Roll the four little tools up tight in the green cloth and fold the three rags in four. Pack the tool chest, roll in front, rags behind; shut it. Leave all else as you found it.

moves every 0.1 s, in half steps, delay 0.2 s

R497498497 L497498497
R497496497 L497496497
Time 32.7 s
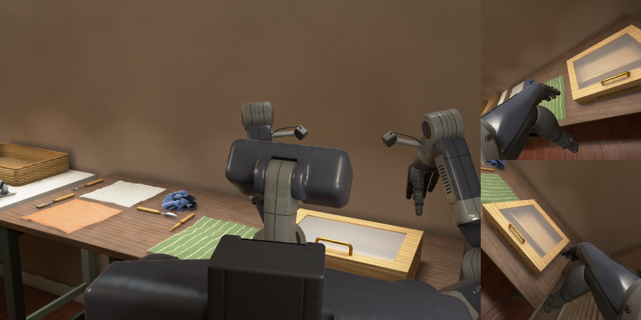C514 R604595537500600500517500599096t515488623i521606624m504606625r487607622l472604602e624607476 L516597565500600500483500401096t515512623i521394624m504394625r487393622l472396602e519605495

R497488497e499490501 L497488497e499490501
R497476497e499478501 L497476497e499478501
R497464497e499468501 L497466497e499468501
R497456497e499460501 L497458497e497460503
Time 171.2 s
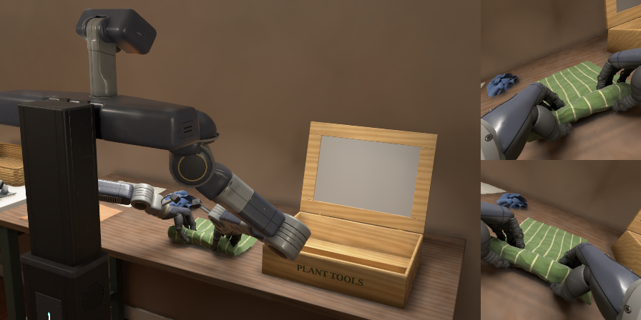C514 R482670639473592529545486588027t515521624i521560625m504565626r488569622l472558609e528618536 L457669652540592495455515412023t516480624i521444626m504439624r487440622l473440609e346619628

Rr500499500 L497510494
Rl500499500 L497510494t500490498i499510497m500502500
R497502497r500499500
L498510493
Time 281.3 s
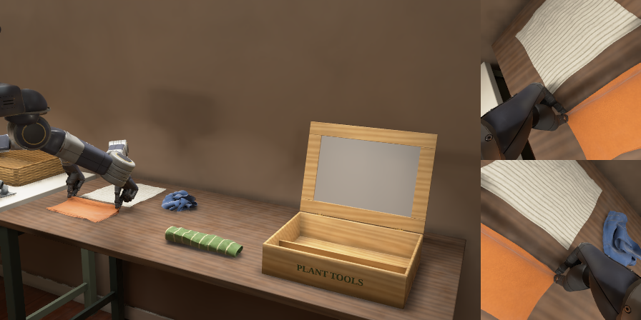C514 R378669721479588458540547579000t514538625i517550625m506545563r490543556l478542551e397608645 L322669750479588458460453421000t515462625i516447626m506455563r490458556l478458551e249609720

hold
R500500500
hold
hold
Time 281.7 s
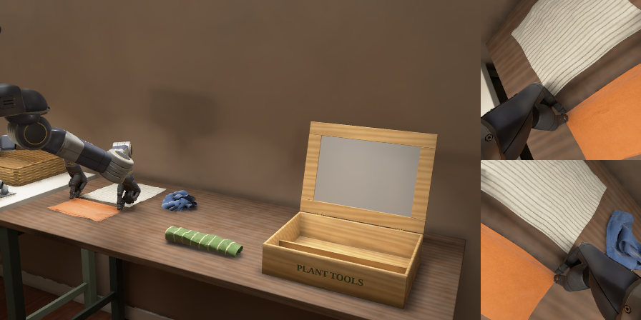C514 R379671724478587456539550578000t514538625i517550625m506545563r490543556l478542551e395608648 L323671753477587456461450423000t515462625i516447626m506455563r490458556l478458551e252608721

R500498497504500498500e504496498 L500498500506500497500t502479492i504520492
R500496500510500495500t502513495i502489495m500500502r500499502l500500501e508498491 L500496500510500495500t501487495i502512495m500500502r500500502l500500501
R501494501512500493500t501498498i499509501m500500506r500498506l500499503 L500494500511500494500t501502498i500494500m500501506r500501504l501502505
R500494500512500493500t501488500i499516500m500497509l501497506 L499494501512500493500t500512499i498482501m500503509r500501506e483500501
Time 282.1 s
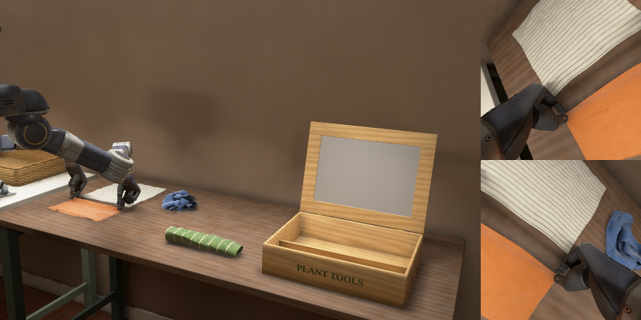C514 R379671724478587456539549578000t514538625i517551625m506545563r490543556l478542551e396608648 L323671753478587456461451422000t515462625i516447626m506455563r490458556l478458551e252608721

R500494500513500495500t501485500i498518500m500499508l501498506 L499496501514500494500t500515499i499483499m500501506r500501504l501502506
R500496500513500495500m500500505r500500502 L500494500513500495500t500512500i499488499
R500496500512500493500t500495500i499505500m500500502r500500502l500500503 L503494500511500494500t500505500i500497499m500500502r500500502
R501494501512500493500m500500501 L501496501512500493500m500500502r500500502l500500502
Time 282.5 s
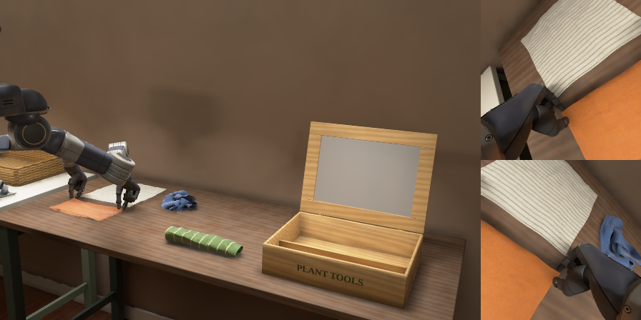C514 R380670725482592465542539582009t515529624i516564626m506543572r490541562l478539557e397609644 L323670754482592465458461418010t515471624i515434626m506457571r490459562l479461556e247609720

R500494500513500495500m500500501r500500502 L500496500512500493500m500500502r500500502
R500496500513500495500r500500502 L500496500511500494500m500499502r500500502
L500496500508500497500
Rl501500500 L499498499r500501501
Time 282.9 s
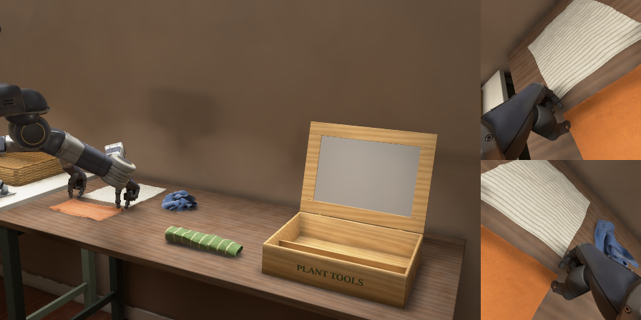C514 R381670726487595473543530585017t515524624i515569626m506543574r490541564l478539559e399610640 L324670754486595473457470415017t515476624i515431625m506457573r490459564l479461559e244611719

R500498500r500500501 Lr500501501
hold
hold
hold
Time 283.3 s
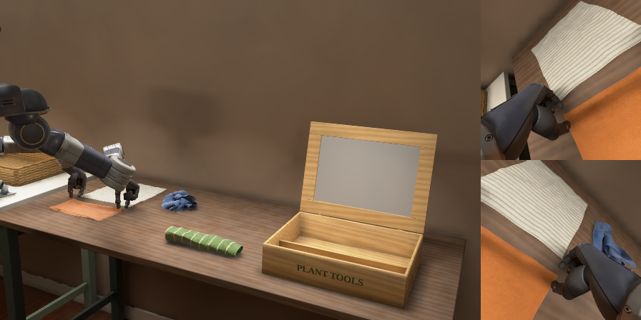C514 R381670726488597477543526586017t515524624i515569626m506543574r490541565l478539560e399611639 L324669755488597477456475414017t515476624i515431625m507456574r490459566l478461560e243611718

hold
L498498496
hold
L499498499
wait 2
R501484499506500497500 L500484500504500498500
R503466500510500495500 L497466503507500496500
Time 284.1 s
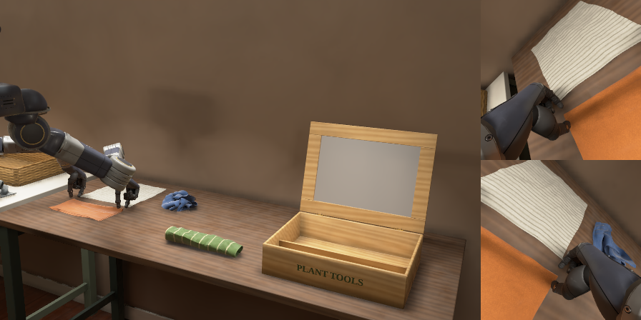C514 R381670726488597477543526586017t515524624i515569626m506543574r490540566l479539560e399611639 L324669755488597477456474414017t515476624i515431625m507456574r490460566l479461560e243611718

R506452503513496495500e515484492 L496452507510504493500
R509446505511490497500 L498446511511510491500
R513446507511480500500 L499444516508520491500e480478509
R515448511510472504500 L499448518503528491500e481474512
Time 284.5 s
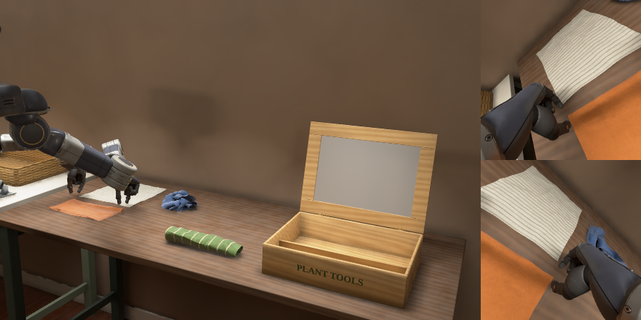C514 R382664727491598483543520588017t515524624i515569626m506543574r490540566l479539560e401609637 L324663756491598482455480413017t515476624i515431625m507456574r490460566l479461560e240611719

R516450512509468505500 L499450521501532490500
R517452514509468505500 L499452521501532490500
R516456509507470504500 L498456520501530490500
R513460509507474504500 L498462514501526493500
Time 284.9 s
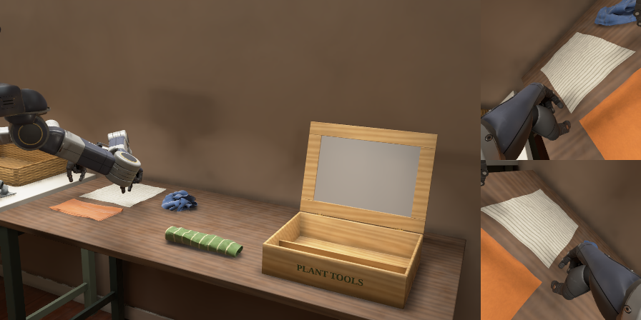C514 R385652729492599488525513596017t515524624i515569626m506543574r490540566l479539560e405605634 L324652760495599486438486423017t515476624i515431625m507456574r490460566l479461560e236606721

R510470507504482504500 L498470511500518494500
R506480503503488503500 L499480507501512496500
R503490500501492501500 L499490504500506497500
hold
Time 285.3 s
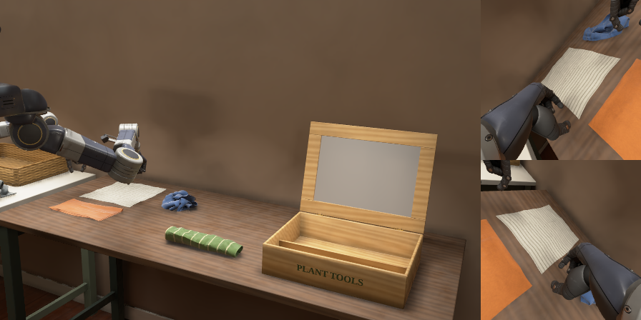C514 R388644732491599491506509599017t515524624i515569626m506543574r490540566l479539560e406602634 L324644764498599488424491436017t515476624i515431625m507456574r490460566l479461560e234603722

hold
hold
B503499500
B513495500
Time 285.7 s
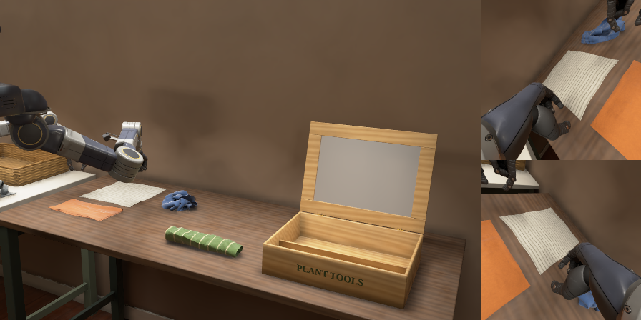C514 R389643732491599492503509600017t515524624i515569626m506543574r490540566l479539560e406602634 L324643765499599488422491438017t515476624i515431625m507456574r490460566l479461560e234603722

B525491499
B533488499
B533488499
B526491499
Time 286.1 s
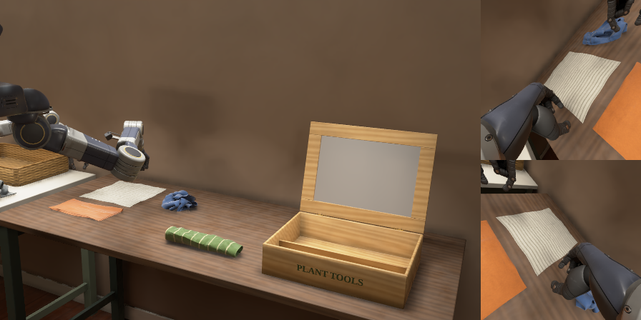C514 R392642735491599492503508600017t515524624i515569626m506543574r490540566l479539560e410602638 L327642768500599488422492438017t515476624i515431625m507456574r490460566l479461560e238603726

B513496500
hold
L487490488
hold
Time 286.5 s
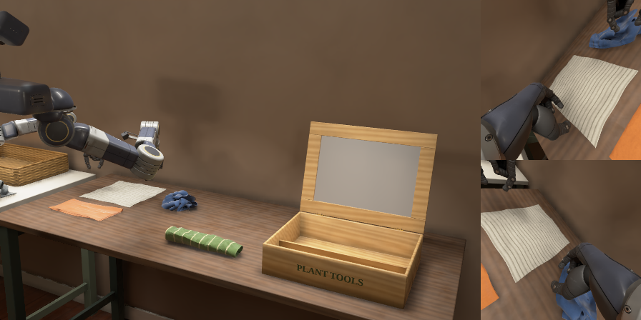C514 R403644745490599491503509600017t515524624i515569626m506543574r490540566l479539560e419602645 L338644778498599487422490438017t515476624i515431625m507456574r490460566l479461560e247603734

hold
hold
hold
hold
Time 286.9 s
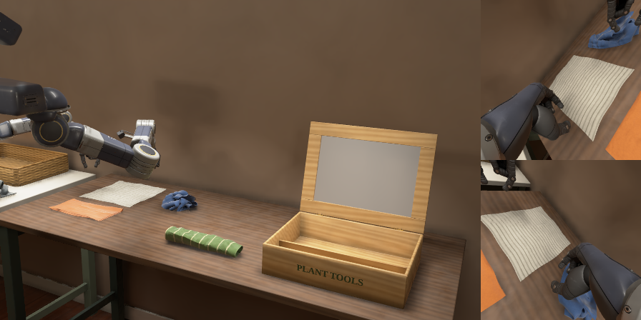C514 R400643743491599492503508600017t515524624i515569626m506543574r490540566l479539560e419602645 L336643776499599488422492438017t515476624i515431625m507456574r490460566l479461560e246603733

hold
hold
R497506506501504499500 L500506503500496500500
R499514516501508499500 L505514510503492500500
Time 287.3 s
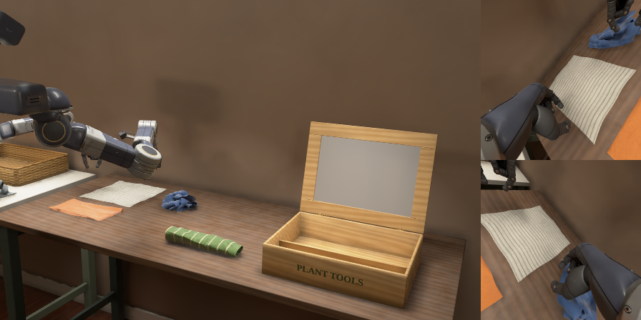C514 R401643744491599492503509600017t515524624i515569626m506543574r490540566l479539560e419602645 L336643776499599488422491438017t515476624i515431625m507456574r490460566l479461560e246603734

R498520523503512497500 L508520515504486501500
R495524526501514496500 L506524520504482501500
R495528528503516494500 L506528520506480500500
R495530531505518494500 L508530521507478501500
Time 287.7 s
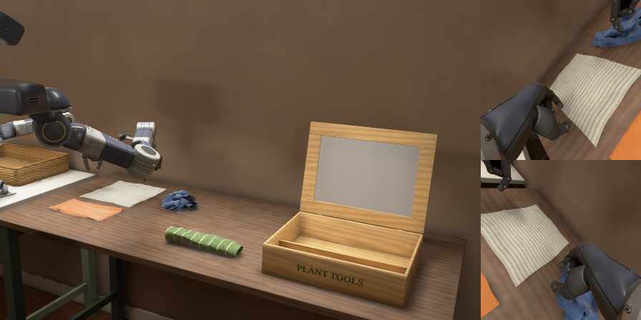C514 R401646747492599493509507599017t515524624i515569626m506543574r490540566l479539560e417603647 L337646779499599489426492434017t515476624i515431625m507456574r490460566l479461560e248604734

R494530533505520494500 L508532524507478501500
R495530534503520494500 L508532524507478501500
R495530534503520494500 L508532524507478501500
R495532534503520494500 L509532522507478501500
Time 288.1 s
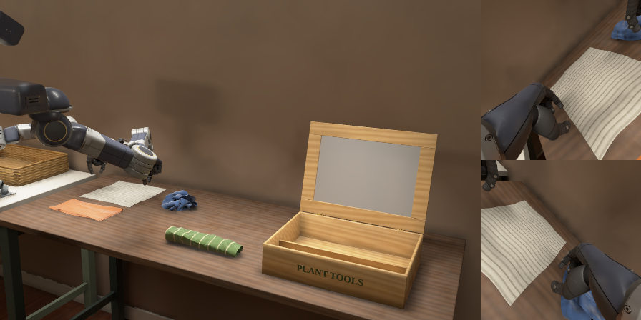C514 R400652754495600496522505597017t515524624i515569626m506543574r490540566l479539560e414605653 L339652784500600493437495422017t515476624i515431625m507456574r490460566l479461560e252606733

R497532533505520494500 L509530522507478501500
R497530530505518494500e474500533 L508530521506478500500e528502502
R495532520503512497500 L506532514506484500500
R498530511501506499500 L502530507
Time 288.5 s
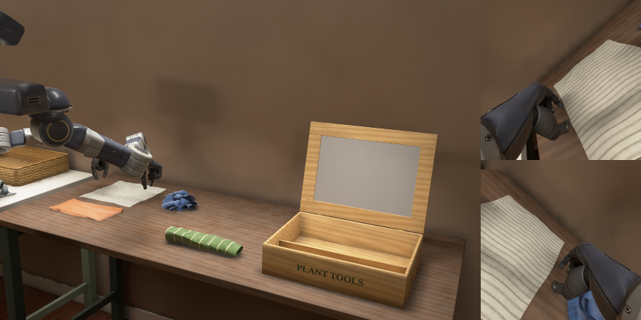C514 R400660762498600499537502593017t515524624i515569626m506543574r490540566l479539560e408606660 L341660790500600498451498413017t515476624i515431625m507456574r490460566l479461560e257608733

R499524501 L500526500
R500516497 L500518497
R500508497 L500508497500498500500
hold
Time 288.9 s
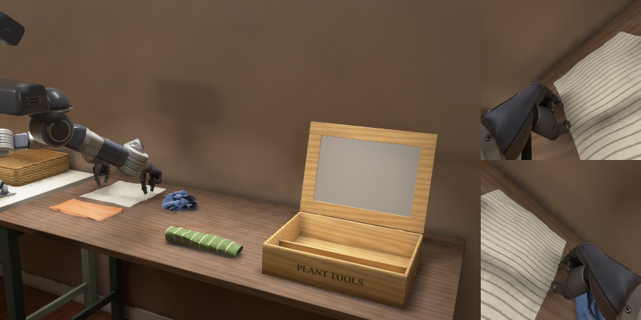C514 R400666766500600500542500591017t515524624i515569626m506543574r490540566l479539560e404607664 L342666792500600500458500409017t515476624i515431625m507456574r490460566l479461560e260609732

hold
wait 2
R499502499 L499502499
R499506499 L499506499
R499510499 L500510497
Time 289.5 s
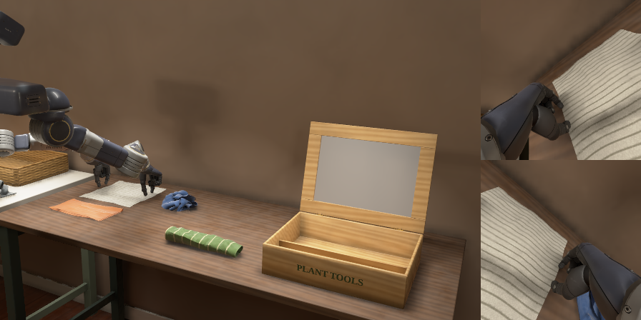C514 R400668766500600500542500591017t515524624i515569626m506543574r490540566l479539560e404608664 L342668792500600500458500409017t515476624i515431625m507456574r490460566l479461560e261610732

R499512499 L501512499
R497514500 L501514499
R497512500 L500512500
R499510499 L500510497
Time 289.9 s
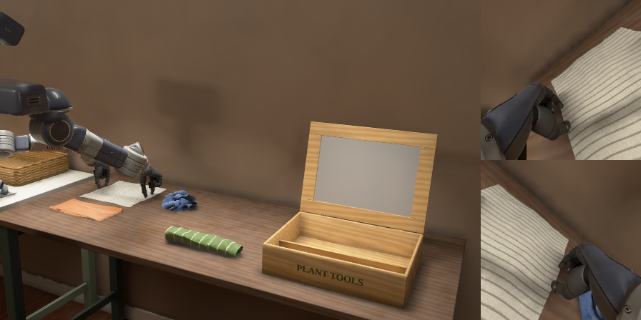C514 R400670766500600500542500591017t515524624i515569626m506543574r490540566l479539560e403608664 L343670792500600500458500409017t515476624i515431625m507456574r490460566l479461560e262611731

R499506499 L500506497
hold
R500500497
Ri500499500 Lt500495499i500505499m500500499r500500499l500500499
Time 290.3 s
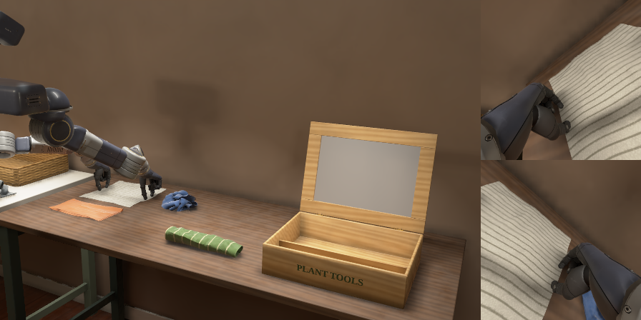C514 R399672766500600500542500591017t515524624i515569626m506543574r490540566l479539560e402609665 L343672793500600500458500409017t515476624i515431625m507456574r490460566l479461560e262611731

Rt500501500 Lt501491498i501509498m500500497r500500497l501500497
Lt501491498i501509498
Rt500502500i500497499 Lm500500497r500500497l501499497
Rt500505500i500494500 Lt500491498i501508498m500500497r500500497l501500497
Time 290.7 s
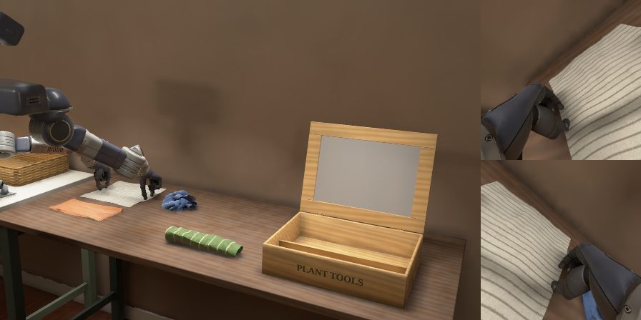C514 R399672766500600500542500591017t515524624i515569626m506543574r490540566l479539560e402609665 L343672793500600500458500409011t515472623i516435624m507456573r490460565l479461559e262611731

Lt499507502i499494502m499500500r500500499l500500499
Rt500505500i500495500 Lt499503503i499497503m500500504r500500504l500501504
Rt500505500i501494500 Lt499503502i499497502m500500505
Ri501494500 Lt500497501i500502501l500500503
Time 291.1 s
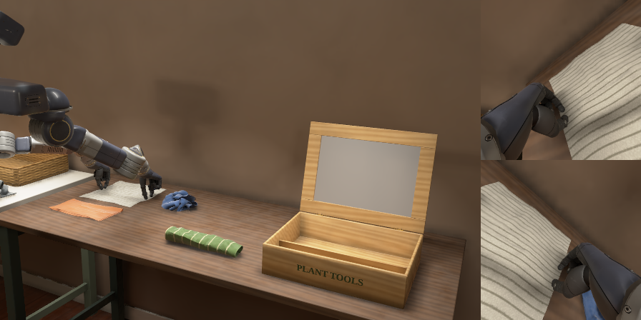C514 R399672766500600500542500591012t515527624i515565626m506543574r490540566l479539560e402609665 L343673792500600500458500409000t516464622i517442623m506456569r490460561l479461555e262611731

Rt500505500i501494500 Lt500495500i500505500
Rt500505500i501494500 Lt500495500
Rt500505500i501494500 Lt500495500i501506500
Rt500506500i501494500 Lt500496500i501505500
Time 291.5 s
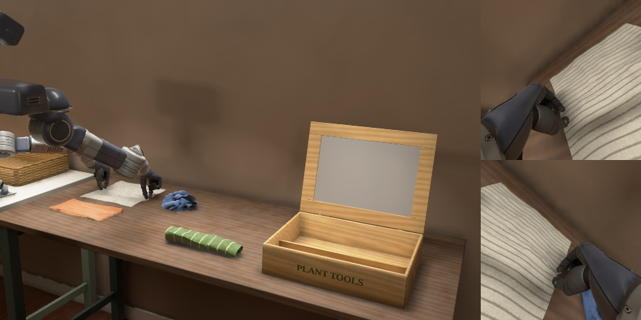C514 R399672766500600500542500591003t515533625i516558626m506543574r490540566l479539560e402609665 L343672793500600500458500409002t515466624i516441626m506456574r490460566l479461559e262611731

Rt500506500i501493499 Lt500496500i501506500
Rt500506500i501493498 Lt500495500i501506499
Rt500507499 Lt500495500i501506498
Rt500506498i500496499 Lt500494500i501506498
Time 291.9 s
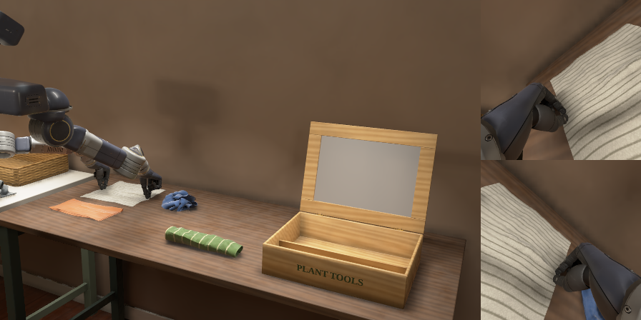C514 R399672766500600500542500591000t515537625i517552626m506543574r490540566l479539560e402609665 L343672793500600500458500409000t515461624i517446626m506456574r490460566l479461559e262611731

Rt501512496i501489496m500500498r500500498l500500499 Li500504499
Rt502518493i503483493m500500497r500500497l500500497 Lt500493499
Rt502521492i503481492m500500497l501500497
Rt502523492i504481492m500500497r500500497 Lt501489497i502510497m500500499
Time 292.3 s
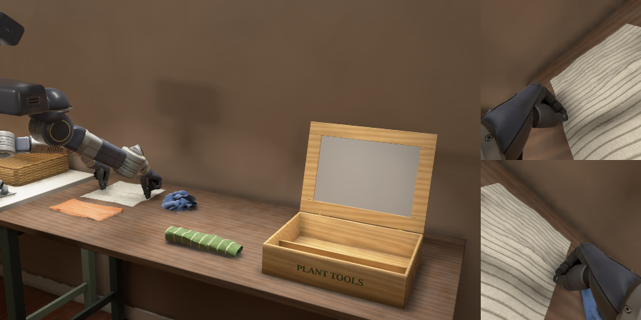C514 R399672766500600500542500591000t515538625i517551625m506543573r490540565l479539559e402609665 L343672792500600500458500409000t515459626i517447626m506456574r490460566l479461559e262611731

Rm500500497r500500497l501501497 Lt502482494i503516494m500500497r500500497l501500498
Rm500500497 Lt502477491i504521491l501500497
Rt502523492m500500497r500500497l500500498 Lm500500497r500500497
Rm500500497r500501497l500500498 Lm500500497r500500497l501500497
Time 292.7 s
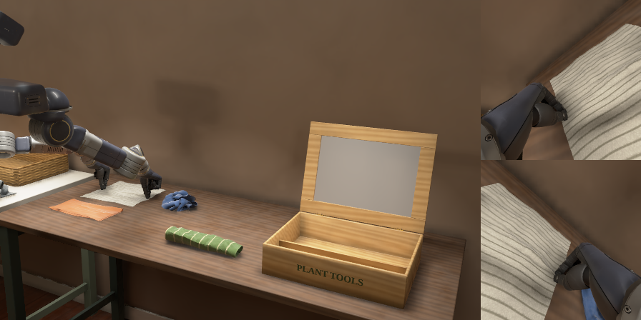C514 R399672766500600500542500591000t515539625i517550625m506544569r490540561l479540555e402609665 L343672792500600500458500409000t515458626i518448626m506456572r490460564l479461558e262611731

Rm500500497l500500498 Lm500500497r500500497
Rm500500497r500501498l500501498 Lm500500497r500500497l500500498
Rr500501498 Lm500500497r500500497l500500498
Rm500501498l500501499 Lm500500497l500500498
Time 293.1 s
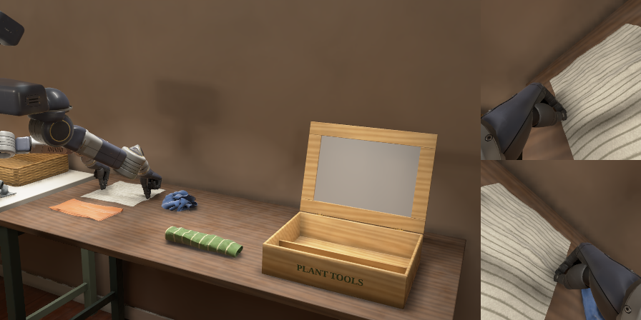C514 R399672766500600500542500591000t515539625i517551625m506544566r490541558l479540553e402609665 L343672792500600500458500409000t513457625i517448626m506456569r490460561l479461555e262611731

Rr500501499l500501499 Lm500500497r500499498l500499498
Rm500501499r500501499 Lm500500497
Lr500499499l500499499
Lm500499498r500499499l500499499
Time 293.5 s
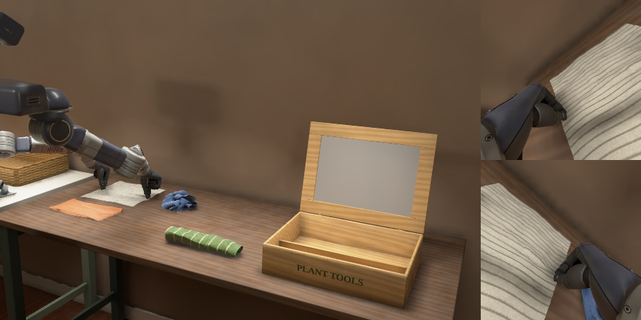C514 R399672766500600500542500591000t515539625i517551625m506545563r490542557l478541551e402609665 L343672792500600500458500409000t513457625i517448626m506456565r490460558l479460553e262611731

hold
Lr499499499l500499499
Lr499499499l500499499
hold
Lr500498499
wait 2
R501492499501500499500 L500492500501502499500
R501482499 L500480503
R501468501501502499500 L500466503503500500500t504479492
